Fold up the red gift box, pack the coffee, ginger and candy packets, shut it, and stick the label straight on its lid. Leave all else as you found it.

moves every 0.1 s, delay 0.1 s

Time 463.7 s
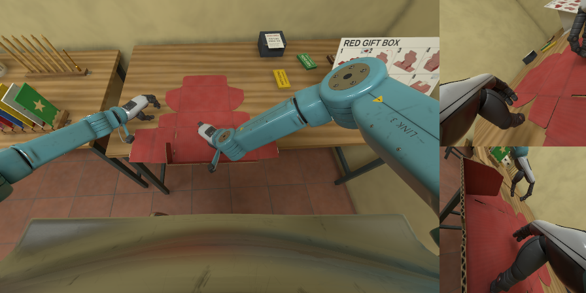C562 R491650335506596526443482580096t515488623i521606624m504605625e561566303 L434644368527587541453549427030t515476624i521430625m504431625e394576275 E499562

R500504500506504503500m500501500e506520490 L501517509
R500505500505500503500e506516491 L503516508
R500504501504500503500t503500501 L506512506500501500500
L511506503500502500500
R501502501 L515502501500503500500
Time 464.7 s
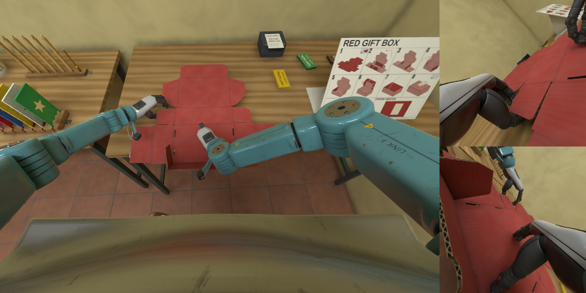C562 R491652334508596526449482584096t515488623i521606624m504606625e562572299 L441651373530587540448550431029t515475624i521430625m504431625e405580282 E499562

R499504502487500492500
R498503502487500492500
R498502502490500494500t501499499 Lt501503501
Rt500499499
Rt498499500
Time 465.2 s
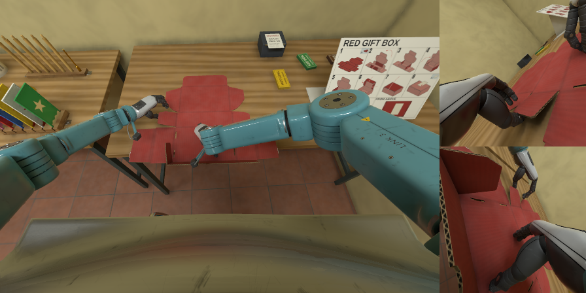C562 R490652335521598507448505585096t518489623i521606624m503606625e557569301 L441650373530587540448550431029t514474624i521430625m504431625e405580282 E499562

Rt499499501 Lt502504500
Rm502500501
Rt499500500
Ri501499500m502501501
R502504500498497499500 Lt502504501
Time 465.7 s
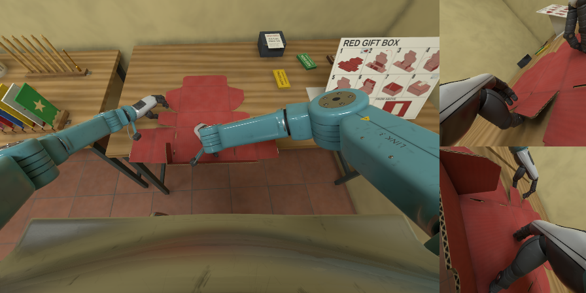C562 R490652335520598507448504585096t516487623i521606624m503606625e557569301 L441650373530587540448550431030t515475624i521430625m504431625e405580282 E499562

R506504503497486499500 L502499498499500500500
R511504506497475498500i501500500e515485508 L504497495498500499500
R512504508497470498500m503503500e515483508 L504495494498500499500
R511504510497469498500e514487505 L504494496498500499500
R510505511498469499500m503504500e511491503 L504493498
